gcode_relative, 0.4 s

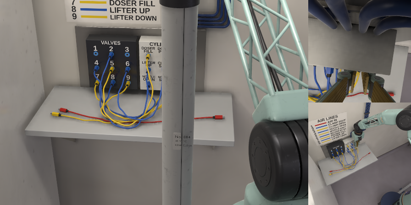R 914 255 134, 7 0 -100, -1 -100 0, 13. Camera -681 175 856, 87 10 -48, 10 -99 -1

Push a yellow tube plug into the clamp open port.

G91 G1 X-5.0 Y-0.7 Z-0.1 A0.0 B0.4 C0.0 S28.6
